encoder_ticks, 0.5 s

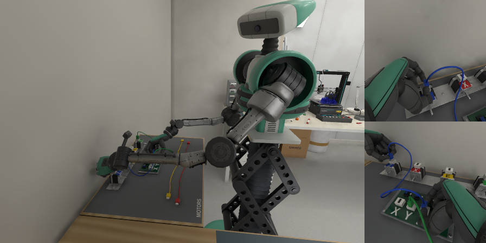R joints 10 13 -25 89 36 -42 26, 495 -14 29, 1 62 -78, 100 4 4, 4, tips 18 33 106, 18 59 109, 6 45 64, -10 43 56, -22 42 51. L joints 37 19 -18 54 67 -48 -3, 629 165 66, 0 -63 -78, -100 3 -3, 4, tips 18 -33 106, 19 -59 108, 6 -44 64, -10 -43 57, -22 -42 51. Torso joints 381. Base. Camera 269 892 562, 9 -94 -34, -99 -10 2
2164,2198,1765,3060,2454,1572,2341,4,18,33,106,18,59,109,6,45,64,-10,43,56,-22,42,51,2464,2263,1840,2665,2807,1500,2008,4,18,-33,106,19,-59,108,6,-44,64,-10,-43,57,-22,-42,51,381,0,0,2048

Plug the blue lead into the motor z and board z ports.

2169,2198,1757,3037,2471,1584,2322,0,21,58,91,24,34,90,6,45,63,-10,42,56,-22,42,51,2482,2251,1842,2616,2827,1493,1961,0,20,-57,91,23,-36,90,6,-45,63,-10,-43,56,-21,-42,51,381,0,0,2048
